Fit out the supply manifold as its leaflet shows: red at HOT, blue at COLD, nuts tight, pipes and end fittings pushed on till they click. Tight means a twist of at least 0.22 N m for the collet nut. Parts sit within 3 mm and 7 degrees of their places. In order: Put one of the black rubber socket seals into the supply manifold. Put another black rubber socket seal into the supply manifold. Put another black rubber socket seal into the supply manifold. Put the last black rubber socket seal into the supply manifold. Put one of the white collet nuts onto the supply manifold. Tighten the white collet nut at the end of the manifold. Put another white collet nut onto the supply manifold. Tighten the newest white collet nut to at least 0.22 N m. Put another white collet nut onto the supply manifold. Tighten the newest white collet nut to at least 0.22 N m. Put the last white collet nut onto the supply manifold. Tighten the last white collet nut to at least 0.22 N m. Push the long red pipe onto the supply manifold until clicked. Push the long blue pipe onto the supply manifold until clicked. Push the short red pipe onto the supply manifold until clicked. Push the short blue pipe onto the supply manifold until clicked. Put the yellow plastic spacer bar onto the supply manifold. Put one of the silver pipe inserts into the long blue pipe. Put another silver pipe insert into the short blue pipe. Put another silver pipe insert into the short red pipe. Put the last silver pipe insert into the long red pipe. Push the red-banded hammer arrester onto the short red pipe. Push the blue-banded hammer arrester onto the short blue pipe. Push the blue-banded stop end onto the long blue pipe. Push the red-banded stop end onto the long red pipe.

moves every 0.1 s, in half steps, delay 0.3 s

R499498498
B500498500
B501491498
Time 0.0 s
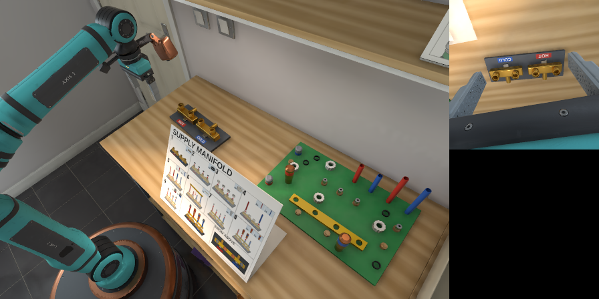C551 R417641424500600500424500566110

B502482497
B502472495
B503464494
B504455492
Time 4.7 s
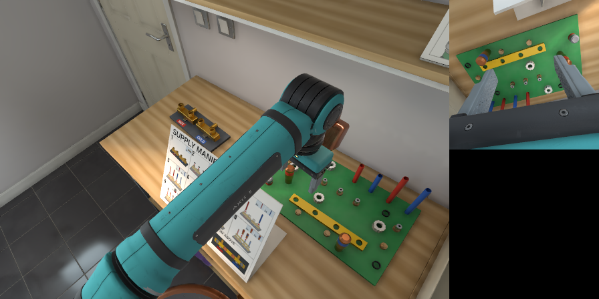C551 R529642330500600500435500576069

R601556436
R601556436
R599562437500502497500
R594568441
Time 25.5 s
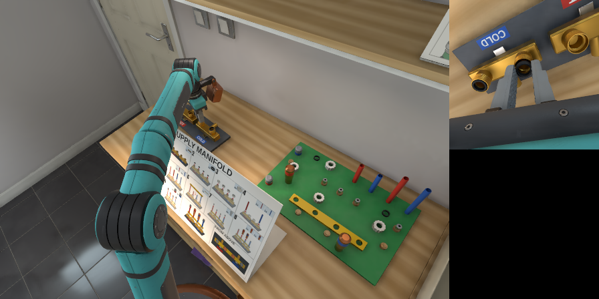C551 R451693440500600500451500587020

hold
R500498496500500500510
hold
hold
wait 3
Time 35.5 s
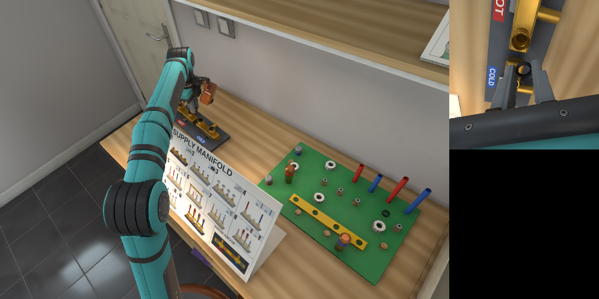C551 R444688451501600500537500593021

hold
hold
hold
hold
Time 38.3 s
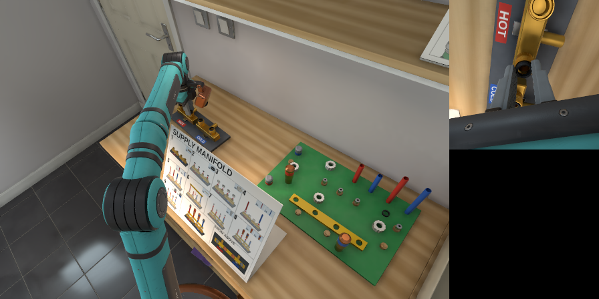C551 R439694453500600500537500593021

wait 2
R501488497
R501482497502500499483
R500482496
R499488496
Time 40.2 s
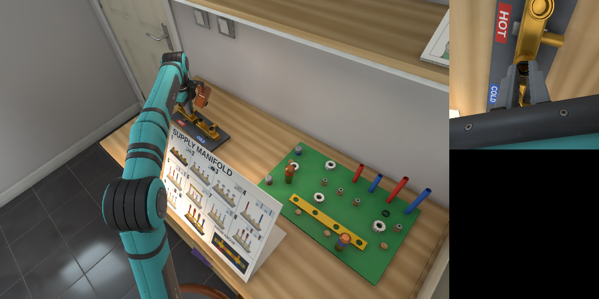C551 R439694453500600500537500593014

R500486496
hold
hold
hold
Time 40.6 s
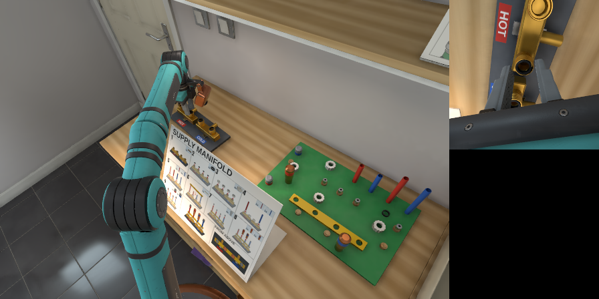C551 R439692453500600500537500593030

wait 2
R515484488500500500504
R533474474
R565472453
R589480437
R607490428
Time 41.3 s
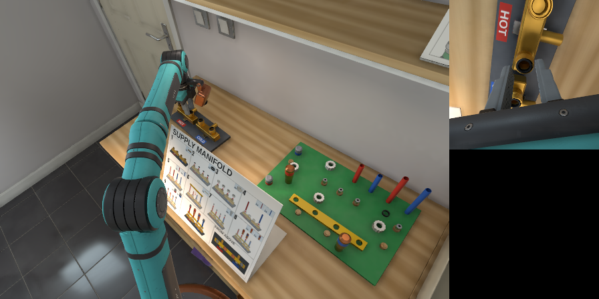C551 R440691452500600500536500593034

R612498424
R613502421
R613504421
R613506421
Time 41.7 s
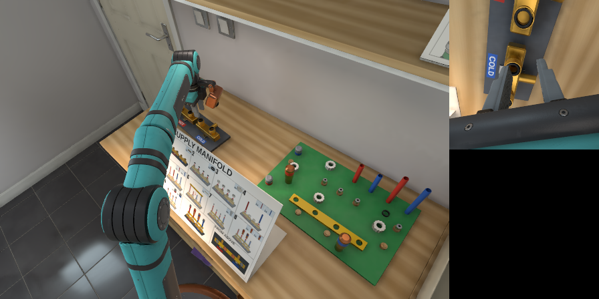C551 R454688443500600500537500593034

R613506421
R613506421500504500500
R614504423500510500500
R613506423499524498500
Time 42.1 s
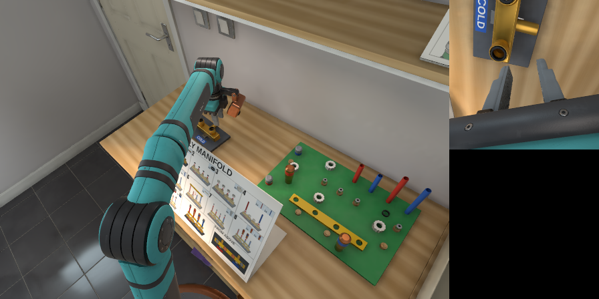C551 R476690428500600500536500593034

R613506422499536498500
R612506422499552498500
R613506423499564498500
R614506422499572498500
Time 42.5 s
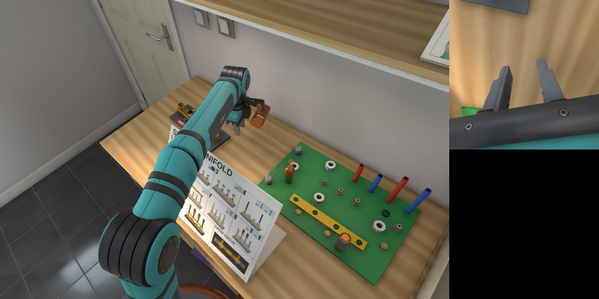C551 R497691415499600500545500590034

R614506421499574498500
R614506422500574500500
R613506424500574500500
R614506422498574499500
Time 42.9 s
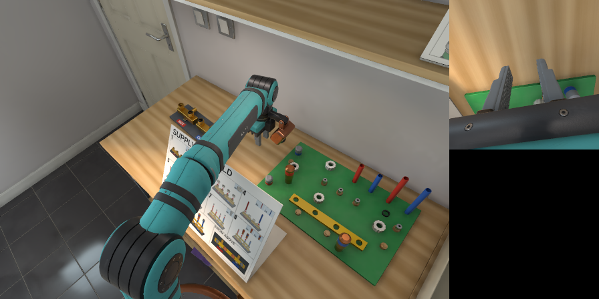C551 R514693403500600500571500570034

R614506423498574499500
R613508420499574497500
R611508420500574498500
R610508418498574498500
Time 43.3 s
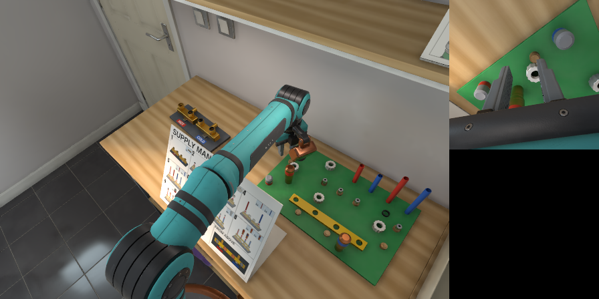C551 R534694390499600501595501532034

R609508418500574500500
R608508417498572500500
R606510413500570500500
R604512412499562498500
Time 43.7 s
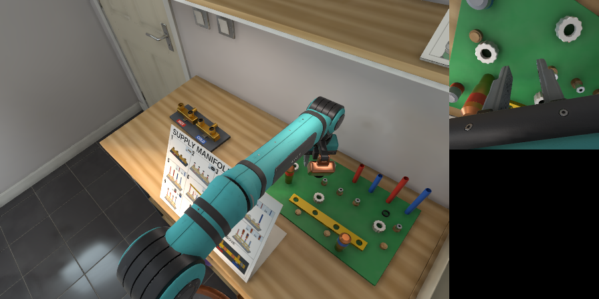C551 R554696376500600501599500487034

R602512410499552498500
R600512408499536498500
R599512408499522498500
R593514411
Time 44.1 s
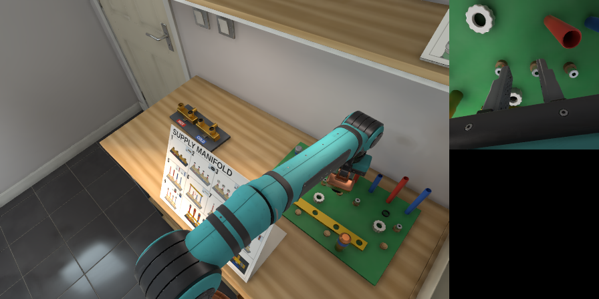C551 R574698361499600501584501446034

R584512420
R564508436
R541504456
R521502478
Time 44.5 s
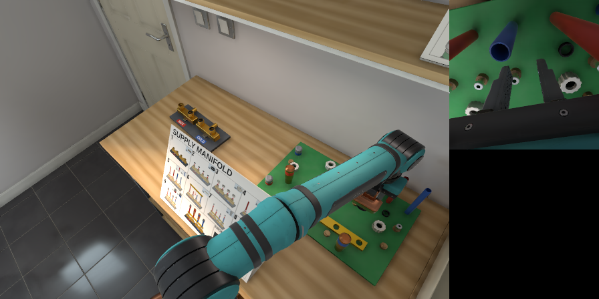C551 R591701345500600501574501432034

R506498492
hold
hold
hold
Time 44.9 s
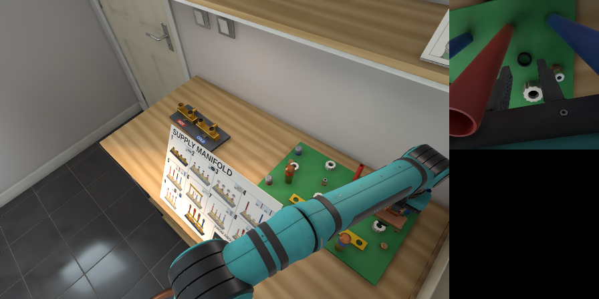C551 R601703336500600500574500432034

hold
R497498503
R496498504
hold
hold
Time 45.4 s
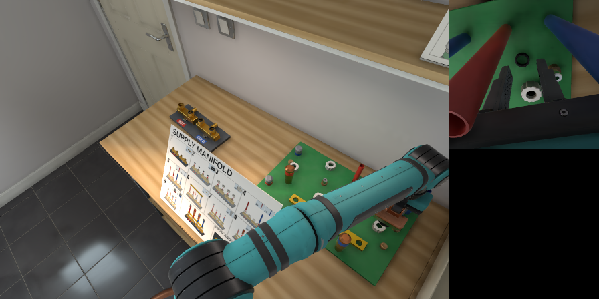C551 R601703335500600500574500433034

hold
R497508500
R499518501
R499526501
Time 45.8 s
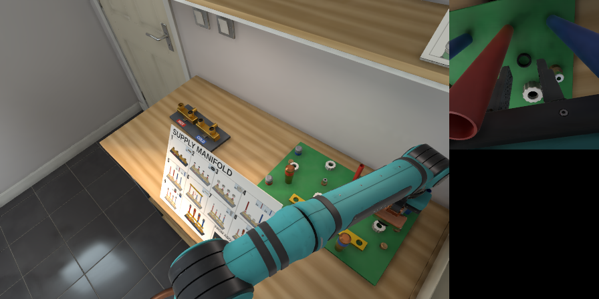C551 R601703336500600500574500433034

R500524500
R499518499
R499510499
R497504500
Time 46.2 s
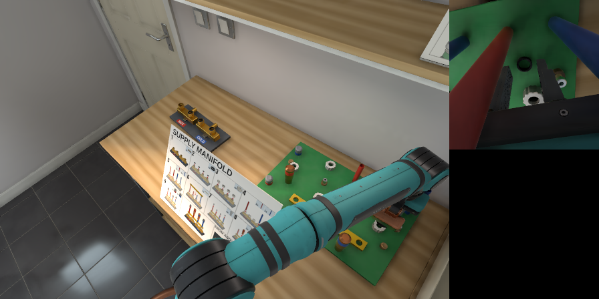C551 R601706336500600500574500433034

hold
R497498500500500500493
hold
hold
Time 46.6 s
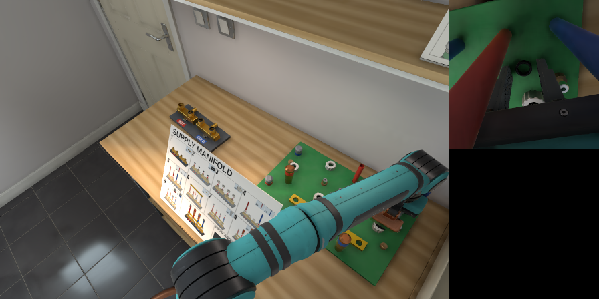C551 R601709336500600500574500433034

hold
R499496501500500500486
hold
hold
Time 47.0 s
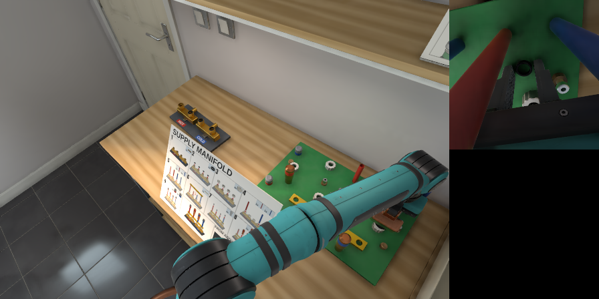C551 R601709336500600500574500433027

R497498500
hold
R497498500500500500490
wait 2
R494476503
R487456509
R465442527500498500500
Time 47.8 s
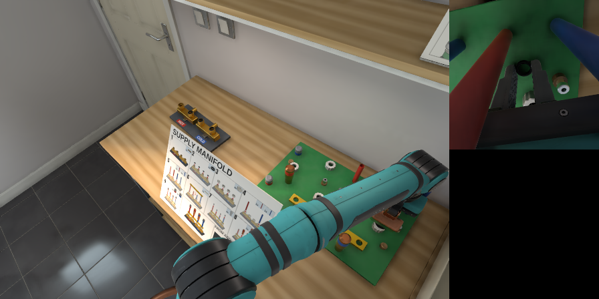C551 R601709336500600500574500433020

R440446547500494500500
R415458567500488500500
R402470579500482500500
R394482585500478500500
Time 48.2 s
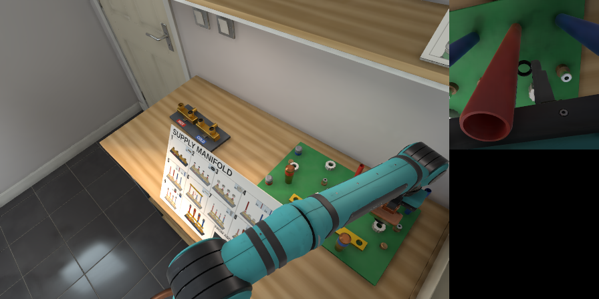C551 R596701340500600500575500433020

R393488587500474500500
R392494586501470502500
R392494587501468502500
R393494586501468502500
